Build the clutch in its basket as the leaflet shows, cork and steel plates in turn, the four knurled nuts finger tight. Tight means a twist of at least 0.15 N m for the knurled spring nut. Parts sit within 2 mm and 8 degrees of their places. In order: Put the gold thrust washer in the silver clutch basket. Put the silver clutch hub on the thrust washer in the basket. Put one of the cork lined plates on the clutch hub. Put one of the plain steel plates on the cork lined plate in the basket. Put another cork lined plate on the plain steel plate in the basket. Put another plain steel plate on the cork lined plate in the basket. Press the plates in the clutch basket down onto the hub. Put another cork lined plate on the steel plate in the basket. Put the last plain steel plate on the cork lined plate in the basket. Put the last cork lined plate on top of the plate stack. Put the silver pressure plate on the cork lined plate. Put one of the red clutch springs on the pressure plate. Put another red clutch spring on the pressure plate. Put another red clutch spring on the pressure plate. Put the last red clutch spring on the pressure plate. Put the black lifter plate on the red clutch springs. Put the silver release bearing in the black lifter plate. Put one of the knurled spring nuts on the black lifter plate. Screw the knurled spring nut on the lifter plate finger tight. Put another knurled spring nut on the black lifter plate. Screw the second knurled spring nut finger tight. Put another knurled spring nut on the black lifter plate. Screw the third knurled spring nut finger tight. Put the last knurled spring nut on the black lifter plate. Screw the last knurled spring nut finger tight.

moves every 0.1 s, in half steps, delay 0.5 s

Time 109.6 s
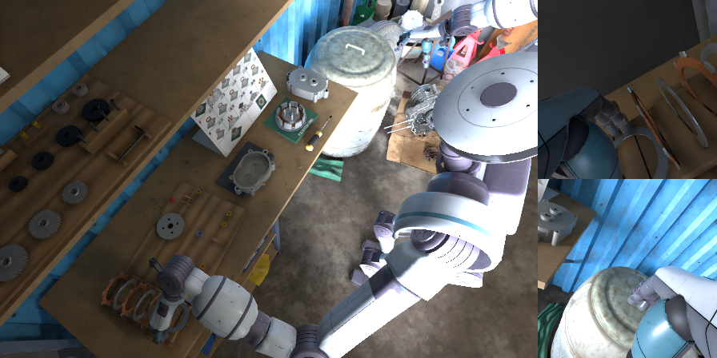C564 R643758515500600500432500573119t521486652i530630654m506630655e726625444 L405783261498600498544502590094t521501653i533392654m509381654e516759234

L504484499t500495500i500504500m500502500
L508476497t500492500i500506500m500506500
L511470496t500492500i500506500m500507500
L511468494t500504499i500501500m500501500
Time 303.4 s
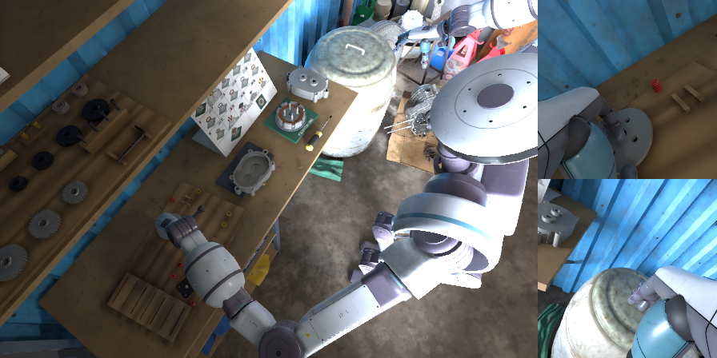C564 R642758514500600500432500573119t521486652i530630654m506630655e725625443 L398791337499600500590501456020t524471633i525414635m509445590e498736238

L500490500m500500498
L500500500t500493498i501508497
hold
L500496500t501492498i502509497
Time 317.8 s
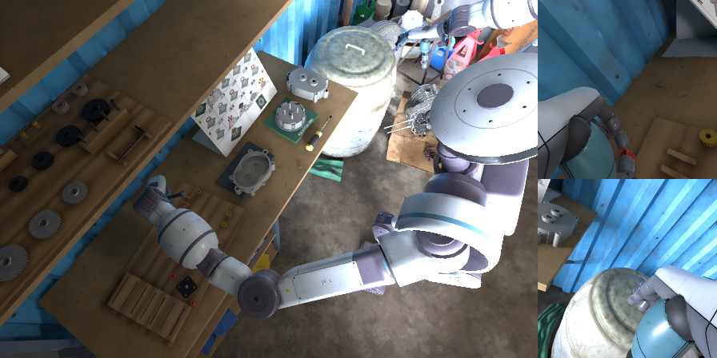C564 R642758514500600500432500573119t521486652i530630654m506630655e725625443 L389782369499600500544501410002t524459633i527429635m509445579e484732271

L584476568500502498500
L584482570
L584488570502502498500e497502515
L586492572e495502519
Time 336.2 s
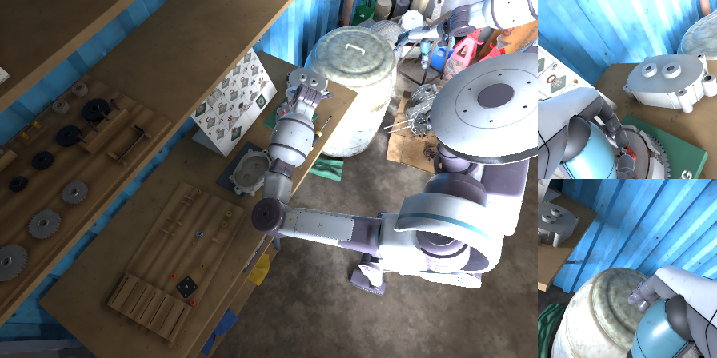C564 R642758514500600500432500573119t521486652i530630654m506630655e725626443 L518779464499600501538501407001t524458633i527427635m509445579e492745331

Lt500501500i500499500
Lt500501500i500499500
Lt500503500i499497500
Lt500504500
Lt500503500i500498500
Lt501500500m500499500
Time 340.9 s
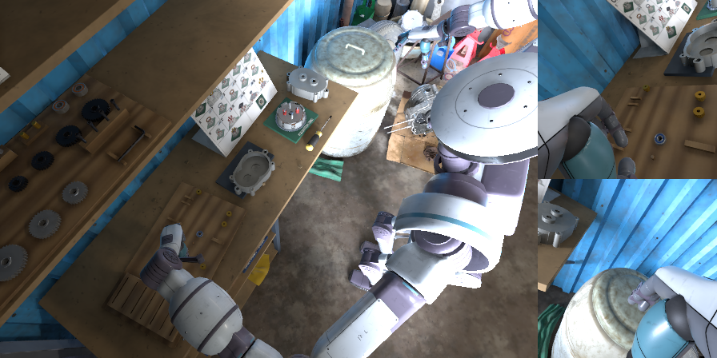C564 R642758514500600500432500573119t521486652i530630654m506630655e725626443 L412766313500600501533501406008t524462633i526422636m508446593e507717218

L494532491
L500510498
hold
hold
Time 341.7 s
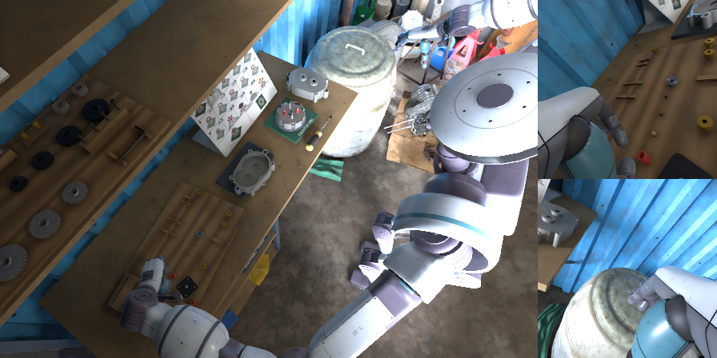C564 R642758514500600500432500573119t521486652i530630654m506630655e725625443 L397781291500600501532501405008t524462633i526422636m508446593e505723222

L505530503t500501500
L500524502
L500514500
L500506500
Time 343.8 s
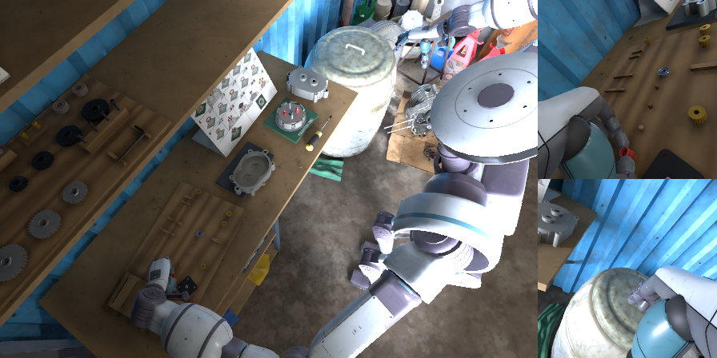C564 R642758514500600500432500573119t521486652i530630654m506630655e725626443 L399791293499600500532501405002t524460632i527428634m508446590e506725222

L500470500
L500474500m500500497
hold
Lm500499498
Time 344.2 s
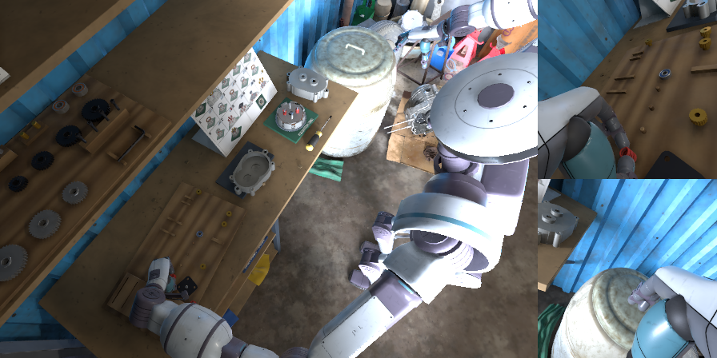C564 R642758514500600500432500573119t521486652i530630654m506630655e725626443 L399789293499600500532501405002t524459633i527428635m508446585e506725222

L500500502
Lt501495498m500498499
L502488502
L505468505
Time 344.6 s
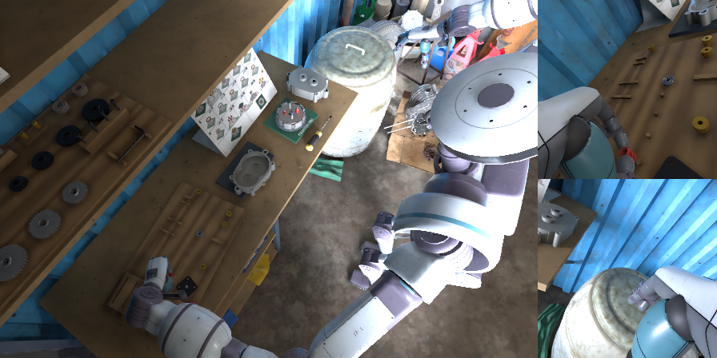C564 R642758514500600500432500573119t521486652i530630654m506630655e725626443 L399784293499600500533501405001t524459633i527428635m508446581e506723221

L514448520
L528436540
L541436560e504474487
L552444576500498500500e502476489
L558460585e503486493
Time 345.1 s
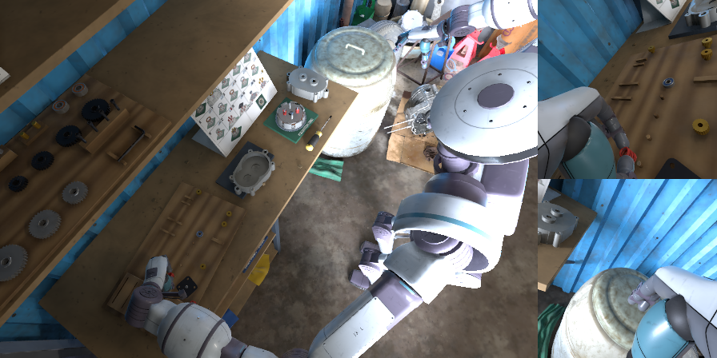C564 R642758514500600500432500573119t521486652i530630654m506630655e725626443 L399782294499600500532501405002t524459633i527428635m508444579e506723221

L561472590e498494500
L561480590
L563484590502498498500
L563488590
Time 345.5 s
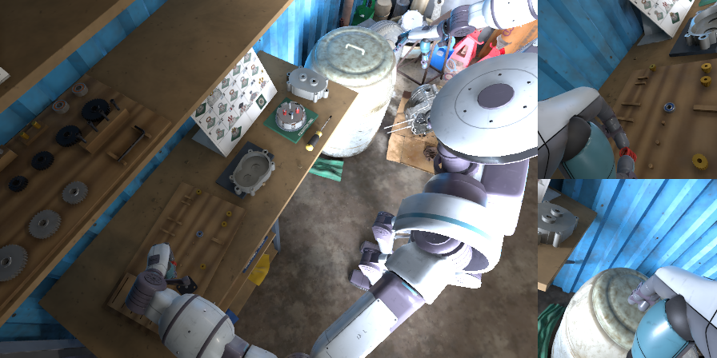C564 R642758514500600500432500573119t521486652i530630654m506630655e725626443 L405769303499600500533500406002t524459633i527428635m508444579e506719219

L564492592
L564494594e482506524
L564496594
L564498594
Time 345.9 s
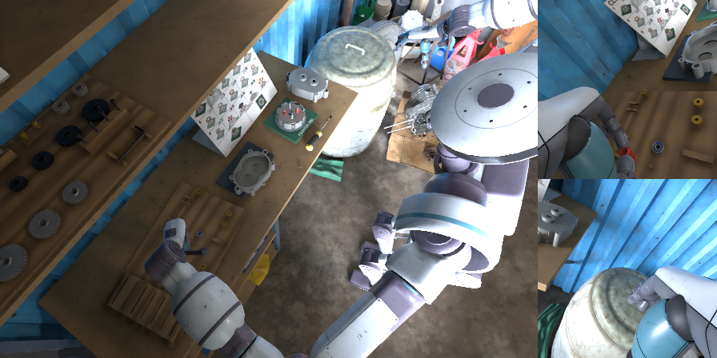C564 R642758514500600500432500573119t521486652i530630654m506630655e725626443 L417764319499600500533500406002t524459633i527428635m508444579e506717219

L564502592
L562500592502498500500
L564500592e474514545
L564498592e471512552
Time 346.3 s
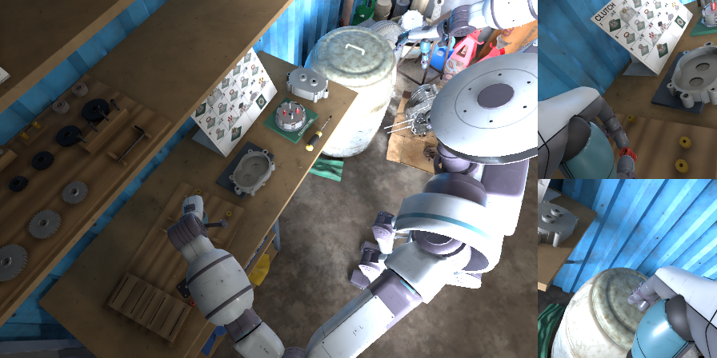C564 R642758514500600500432500573119t521486652i530630654m506630655e725626443 L432762341500600500534500406002t524459633i527428635m508444579e504718222

L564498592
L564500594
L564500594
L564500592500498502500
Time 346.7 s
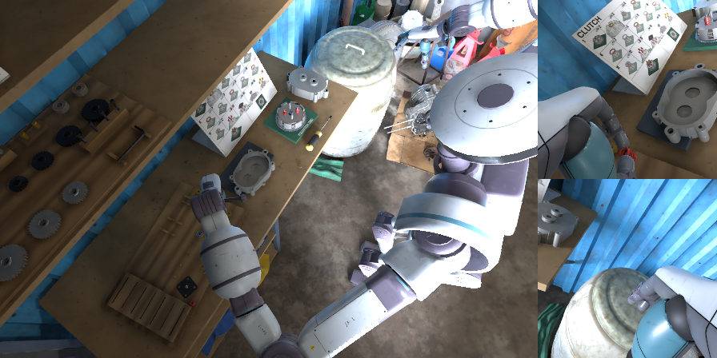C564 R642758514500600500432500573119t521486652i530630654m506630655e725625443 L445762360500600501535501406002t524459633i527428635m508444579e499722230

L564500592e472514578
L564500592e473512584
L564500594500500500500e475514588
L564500594
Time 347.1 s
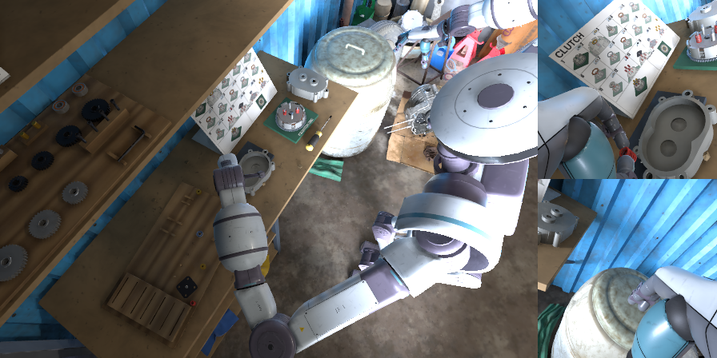C564 R642758514500600500432500573119t521486652i530630654m506630655e725625443 L457762377500600501535501406002t524459633i527428635m508444579e493726242

L564500592
L566502592
L566500592500498500500e490512599
L564500592e494508601
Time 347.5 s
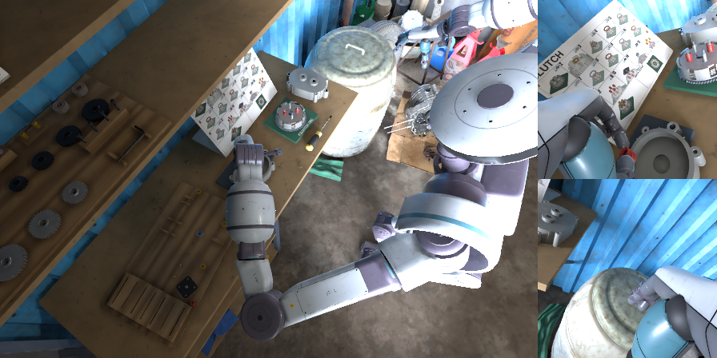C564 R642758514500600500432500573119t521486652i530630654m506630655e725625443 L470762396499600501536501407002t524459633i527428635m508444579e487729258

L564502592e498508602
L564506592e503510603
L564508594502498502500e509510604
L562508592e512510601
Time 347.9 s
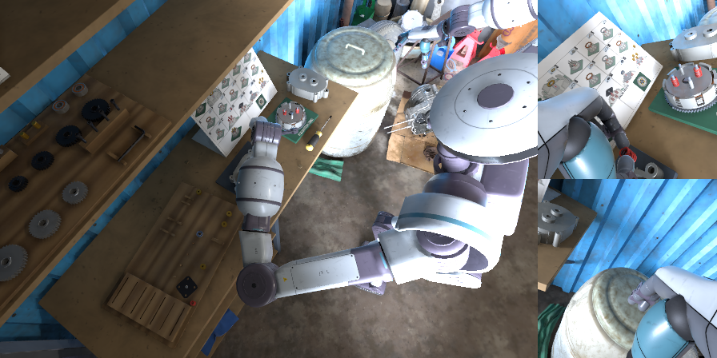C564 R642758514500600500432500573119t521486652i530630654m506630655e725625443 L485762418500600501536501407002t524459633i527428635m508444579e483733278

L561512589e518510598
L554520575500500500500
L539522556
L522522533
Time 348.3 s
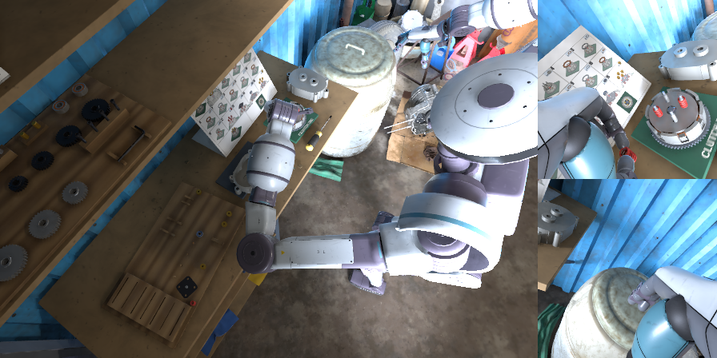C564 R642758514500600500432500573119t521486652i530630654m506630655e725626443 L498763437500600500537500407002t524459633i527428635m508444579e483735300

hold
hold
hold
hold
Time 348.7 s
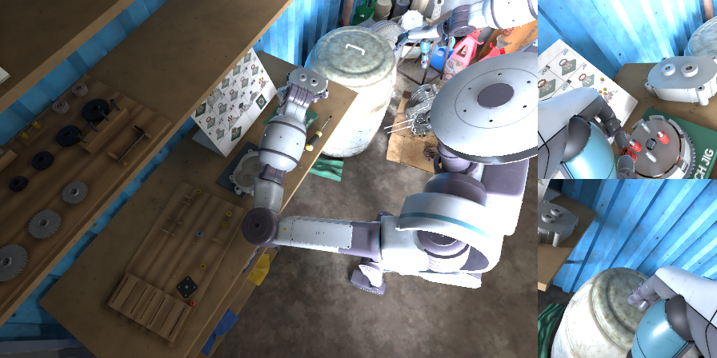C564 R642758514500600500432500573119t521486652i530630654m506630655e725626443 L510765454500600500538500408002t524459633i527428635m508444579e486737320

L502508500
L502514500
L502518498
L500516500
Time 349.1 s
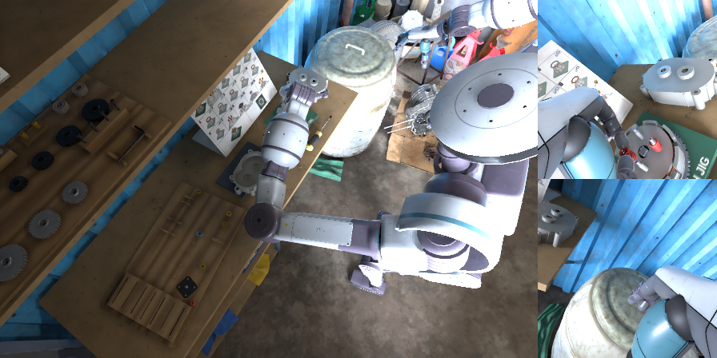C564 R642758514500600500432500573119t521486652i530630654m506630655e725626443 L512768457499600500538501408002t524459633i527428635m508444579e488739324

L500520500
L500522500
L500526500
L500528500
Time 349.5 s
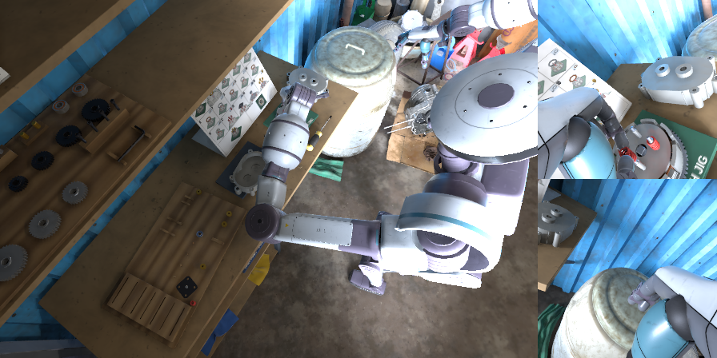C564 R642758514500600500432500573119t521486652i530630654m506630655e725626443 L512769456499600501538501407002t524459633i527428635m508444579e488740324

L500528500e503508495
L500524500e501506496
L500514500
hold
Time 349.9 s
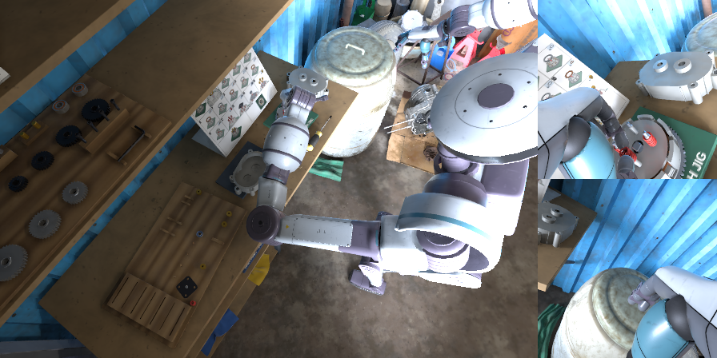C564 R642758514500600500432500573119t521486652i530630654m506630655e725626443 L512773456500600501538501407002t524459633i527428635m508444579e489742323

hold
L500504500
Lt501496499i501504498
Lt500499500i500502500
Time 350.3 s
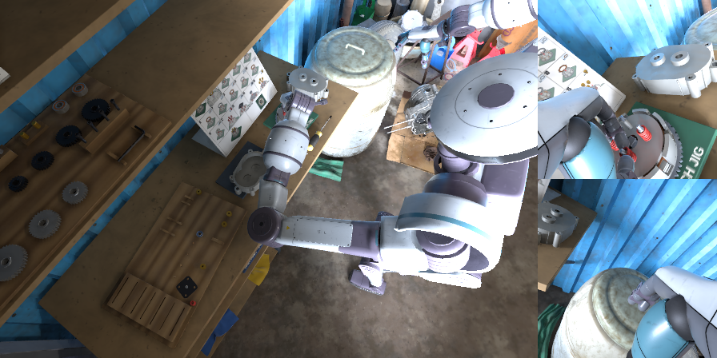C564 R642758514500600500432500573119t521486652i530630654m506630655e725626443 L512778456499600501538501407002t524459633i527428635m508444579e489744322

Lt500501500i500499500
hold
Lt500501499i500499499
Li500499500
Lt500503500i499497500
Lt500504500i499497500
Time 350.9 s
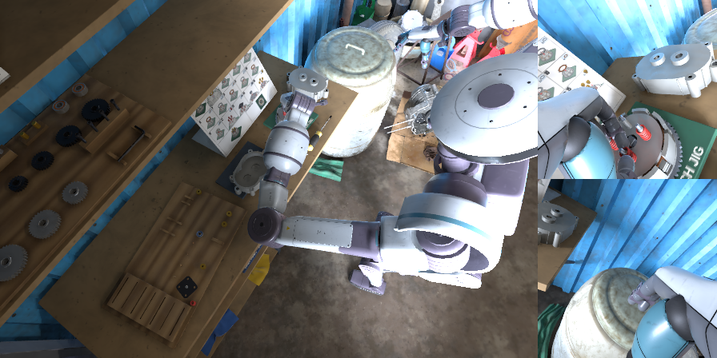C564 R642758514500600500432500573119t521486652i530630654m506630655e725626443 L512779456499600501538501407003t524459633i527428636m508444579e489744322

Lt500502500
Li500499500
L500500500t500498500
L500482500
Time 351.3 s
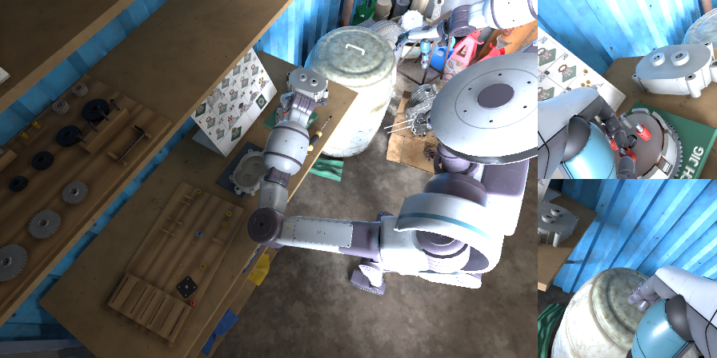C564 R642758514500600500432500573119t521486652i530630654m506630655e725626443 L512779456499600501538501407005t524461632i527426636m508444579e489744322

L497460496
L490444479i500499499m500501503
L480444459i500499500m500501507
L465458429500498500500t500500501i500499500m500500507e478474435
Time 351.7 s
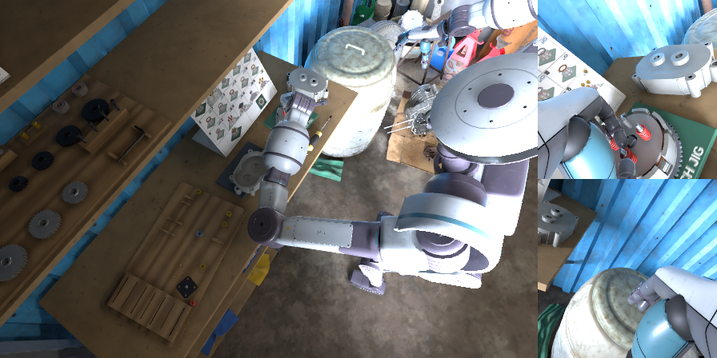C564 R642758514500600500432500573119t521486652i530630654m506630655e725626443 L512779456499600501538501407009t524463632i526423636m508444579e489744322

L453472409m500500508e477478409
L448486396500496498500m500500507e483486393
L448492394498496498500m500501506
L448492396498496500500
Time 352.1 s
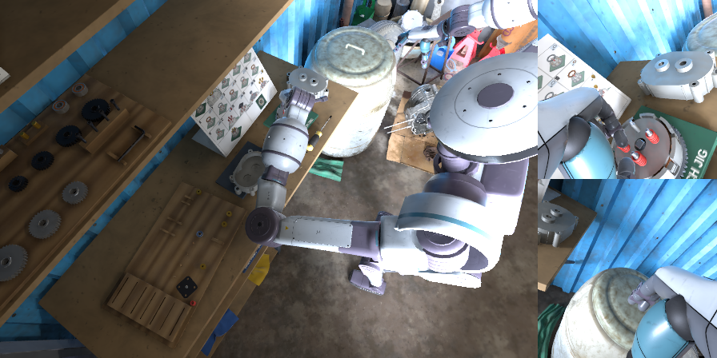C564 R642758514500600500432500573119t521486652i530630654m506630655e725625443 L511771454499600501538501408008t524462632i526423635m508445581e488741321

L448494396
L448498396500496498500e505484385
L446500396
L446498396498496498500
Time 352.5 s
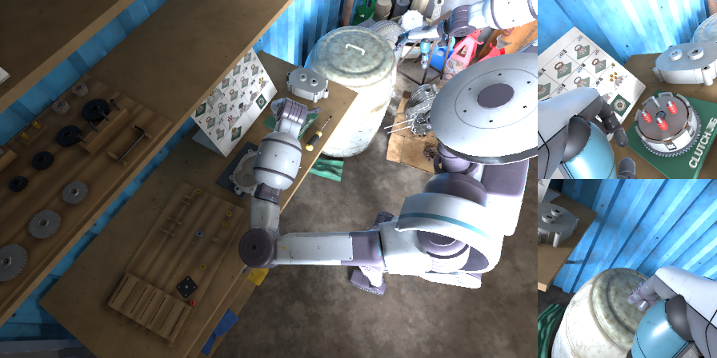C564 R642758514500600500432500573119t521486652i530630654m506630655e725626443 L502765435499600501540501408008t524462633i526422635m508445591e484737304

L448500396
L448502396498496500500e527474389
L448500396e531470391
L448498396500498500500e536470394
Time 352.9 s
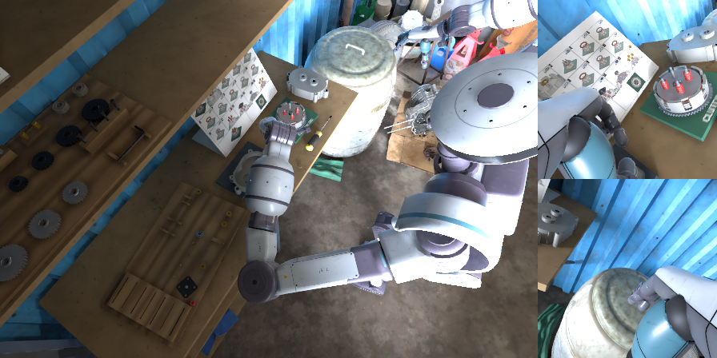C564 R642758514500600500432500573119t521486652i530630654m506630655e725626443 L491764414499600501542502409008t524462633i526422635m508446593e484736280

L448502396500498498500e539472399
L446502396500496498500e543470403
L446500396e546466408
L448500396500496500500e549464414
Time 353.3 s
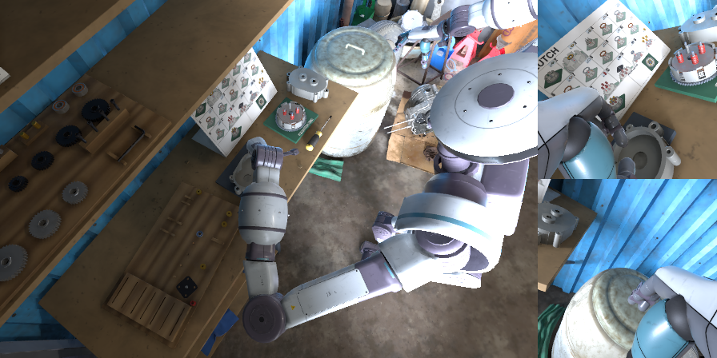C564 R642758514500600500432500573119t521486652i530630654m506630655e725626443 L481764394499600501544501410008t524462633i526422635m508446593e488732257

L448500396e550466420
L448502396e550464428
L448500396500498498500e549462434
L446500396500496498500e548464440
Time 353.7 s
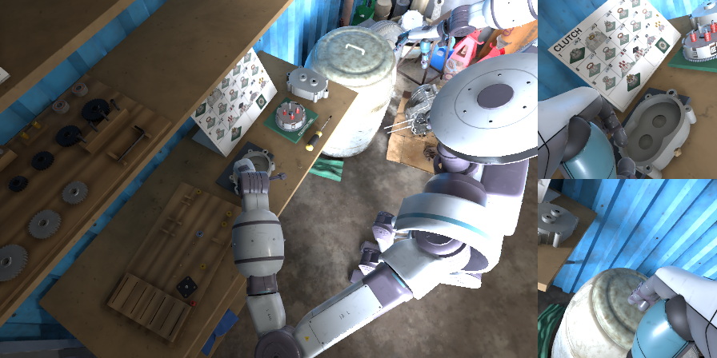C564 R642758514500600500432500573119t521486652i530630654m506630655e725625443 L469764370500600501546501411008t524462633i526422635m508446593e496725236

L448500396500496500500e547466447
L448500396498496500500e544462451
L448500396498496500500
L448502396
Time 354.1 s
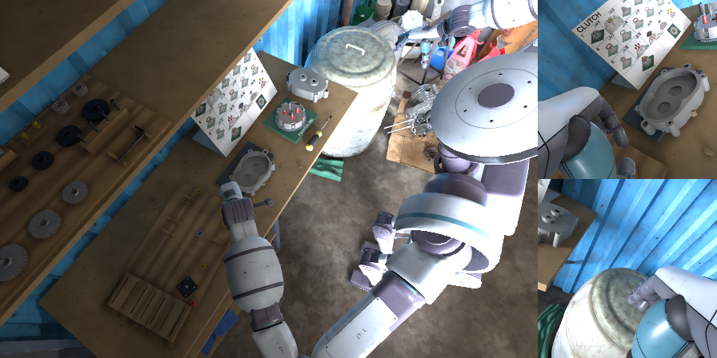C564 R642758514500600500432500573119t521486652i530630654m506630655e725626443 L458764348499600501547501412008t524462633i526422635m508446593e507718219

L446502396500496500500
L446506396
L448508396500496500500
L448510396500496500500
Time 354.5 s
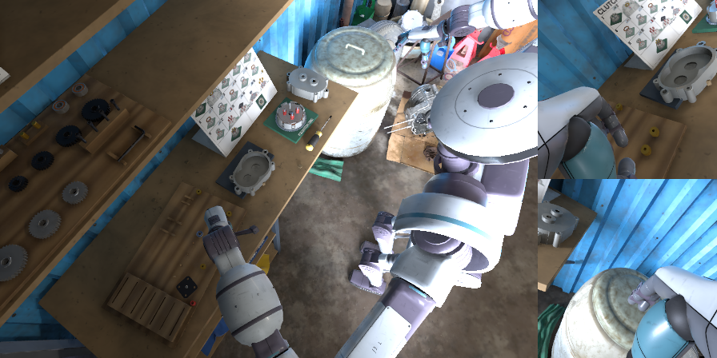C564 R642758514500600500432500573119t521486652i530630654m506630655e725626443 L447765327500600501550501413008t524462633i526422635m508446593e517710207

L448512396500496500500
L449518398498496500500
L451528399498496500500
L453540407
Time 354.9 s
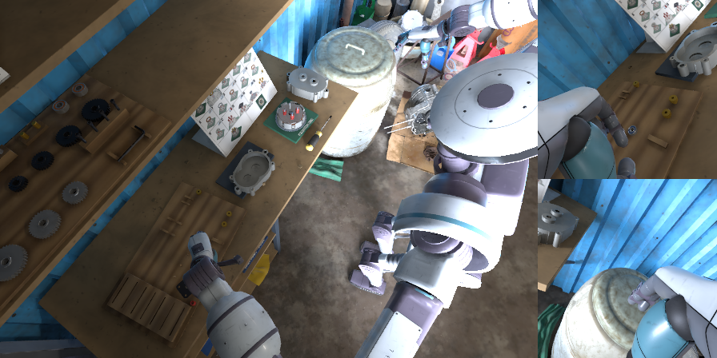C564 R642758514500600500432500573119t521486652i530630654m506630655e725625443 L436765305500600501552501414008t524462633i526422635m508446593e525704200

L459550418500496500500
L472554444
L484552470
L494532489
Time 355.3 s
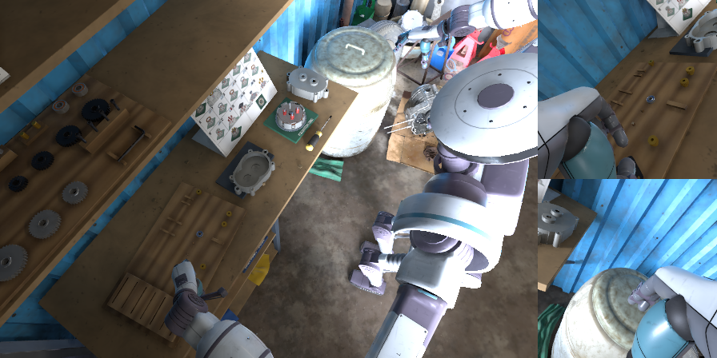C564 R642758514500600500432500573119t521486652i530630654m506630655e725625443 L425768284500600501554501416008t524462633i526422635m508446593e529701196

hold
hold
hold
L503516506t500501500i500498500
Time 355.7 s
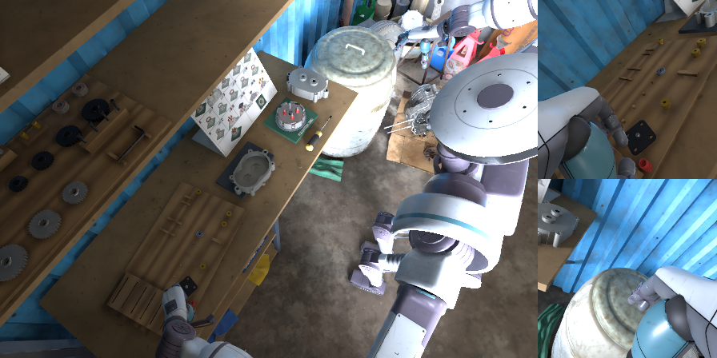C564 R642758514500600500432500573119t521486652i530630654m506630655e725625443 L418779269500600501556501417008t524462633i526422635m508446593e529703196

L506532511t500502500i499497500
L506540513
L504532509
L503530506
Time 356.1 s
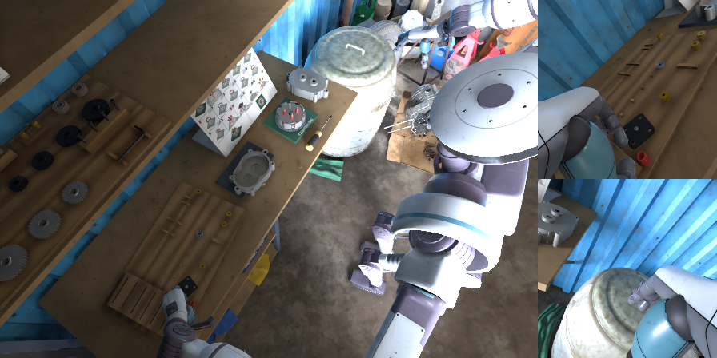C564 R642758514500600500432500573119t521486652i530630654m506630655e725625443 L418781268500600501556501417008t524462633i526422635m508446593e529704196

L503526504
L500516502
hold
hold
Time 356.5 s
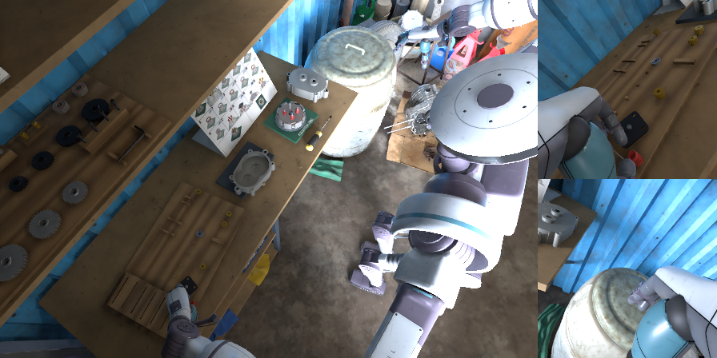C564 R642758514500600500432500573119t521486652i530630654m506630655e725625443 L418787270500600501556501417011t524464633i526419636m508446593e528705197

hold
Lt500495500i500504500
Lt500494500i501505500
Li501505500
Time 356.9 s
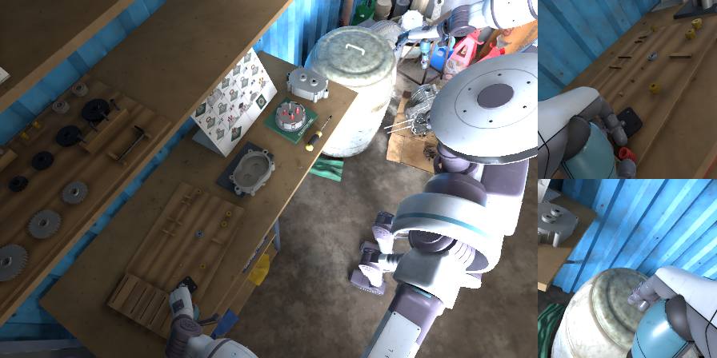C564 R642758514500600500432500573119t521486652i530630654m506630655e725625443 L419791271500600501556501417011t524464633i526419636m508446593e528707198

Li501505500
Li500505500
Lt500503499i500501499
Lt500500498i500502498m500500499
Lt501497497i501503497m500501496
L500496500t501495498
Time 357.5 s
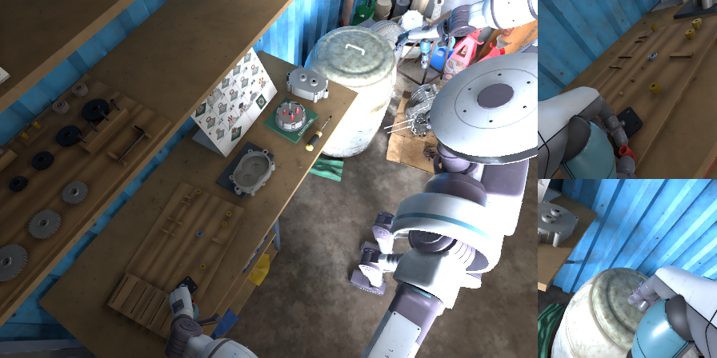C564 R642758514500600500432500573119t521486652i530630654m506630655e725625443 L419791271500600501556501417004t524459633i527423636m508446593e528707198

L500492500t501495499i501504499m500500496
L500484500m500500496
L500478500m500500496
L500472500t500495499i500505499m500500496
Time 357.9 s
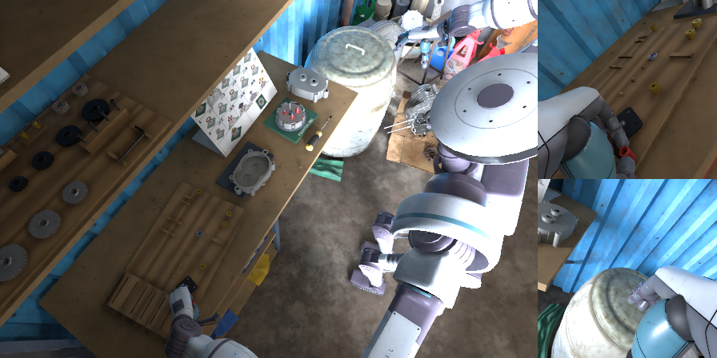C564 R642758514500600500432500573119t521486652i530630654m506630655e725625443 L419791271500600501556501417004t524460633i527426635m508446593e528707198

L500470500m500500496
L500476500t500495498m500500496
L500488500
Lt501494498i501505498m500499497
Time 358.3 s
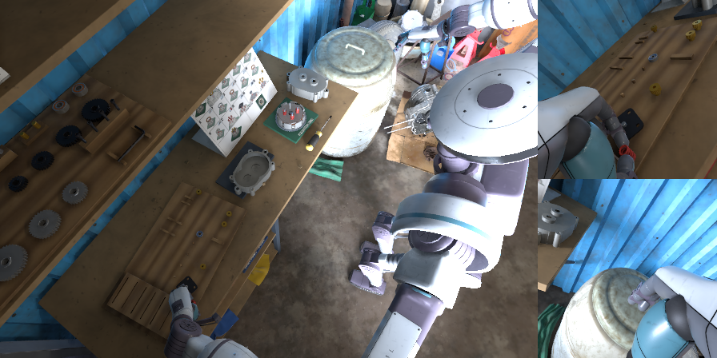C564 R642758514500600500432500573119t521486652i530630654m506630655e725625443 L419790270500600501556501417001t525458632i527427635m509446587e528706197

L500500498
hold
Lm500499499
L500496502
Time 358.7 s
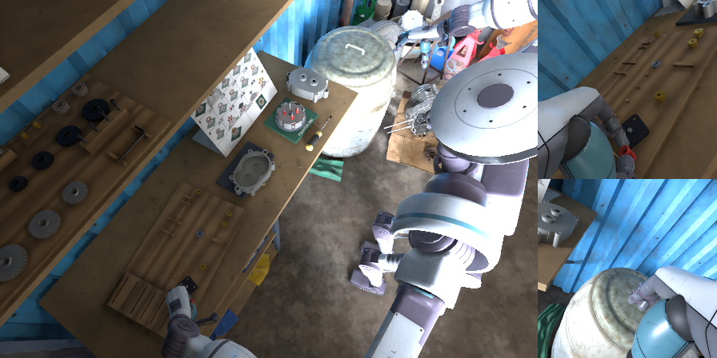C564 R642758514500600500432500573119t521486652i530630654m506630655e725625443 L419785270499600501556501417001t524458633i527427635m509446583e529704197

L503478506500496500500
L506456513500494500500
L516438534500490500500
L530432562500488500500
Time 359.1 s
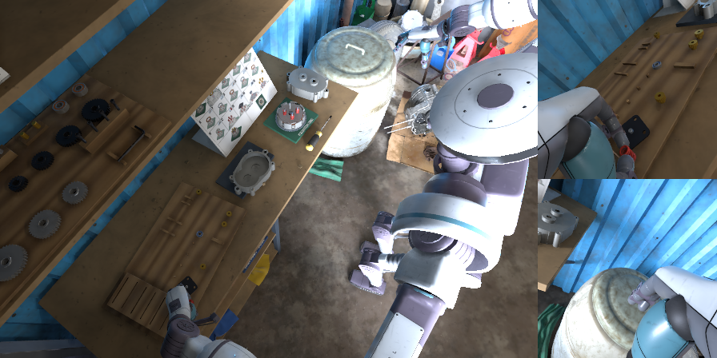C564 R642758514500600500432500573119t521486652i530630654m506630655e725625443 L419784270499600501556501417001t524458633i527427636m509445579e529704197

L538438585500486500500
L544452594500484500500
L545468602500480500500
L547476603500478500500e478506514
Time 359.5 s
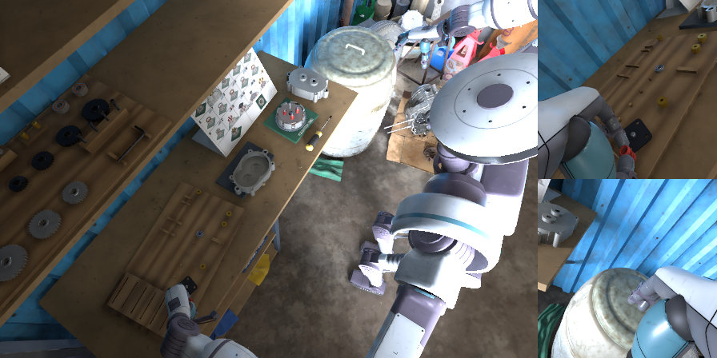C564 R642758514500600500432500573119t521486652i530630654m506630655e725625443 L419779271499600501558501418002t524458633i527427636m509444579e530703196

L548484605500480500500
L548484609502480500500
L553492610502482500500
L550494607500482500500
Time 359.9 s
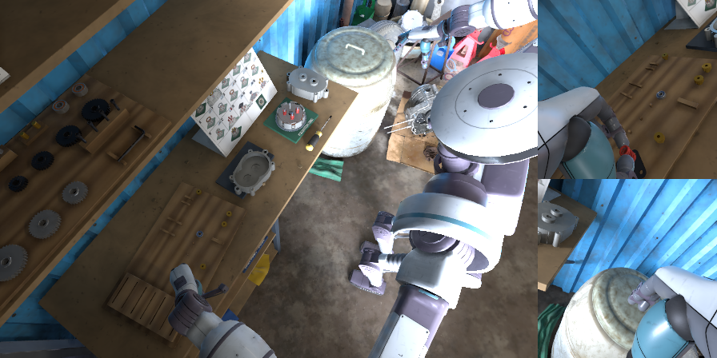C564 R642758514500600500432500573119t521486652i530630654m506630655e725626443 L425768284499600501564501423002t524458633i527427636m509444579e530701195

L548498607500484500500
L548498607500486500500
L548500605500486500500e439542568
L548500605500484500500e437542577
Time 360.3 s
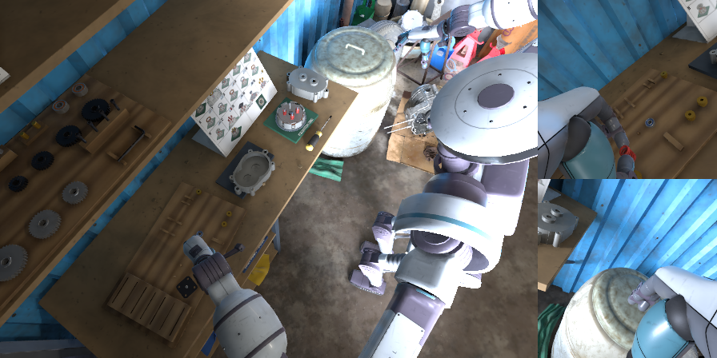C564 R642758514500600500432500573119t521486652i530630654m506630655e725626443 L437763308499600501576501435002t524458633i527427636m509444579e525704199

L548500607500484500500e435546587
L552502608500486498500e435548599
L550500607498486500500e438546605
L548498607498486500500e441544610
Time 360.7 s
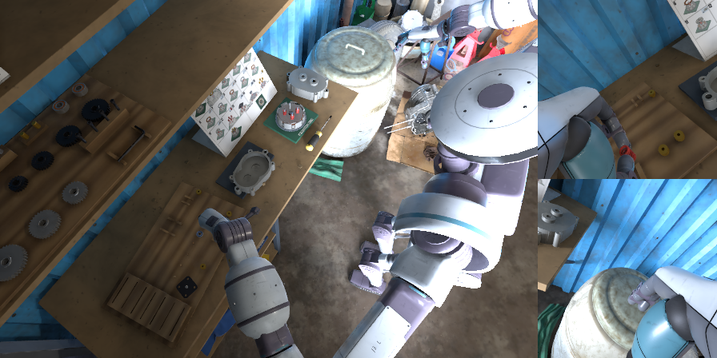C564 R642758514500600500432500573119t521486652i530630654m506630655e725626443 L447762331499600501583501444002t524458633i527427636m509444579e515712209

L548500607500486500500e445540620
L550502607500486500500e450534627
L548498605498486500500
L550500607498486500500
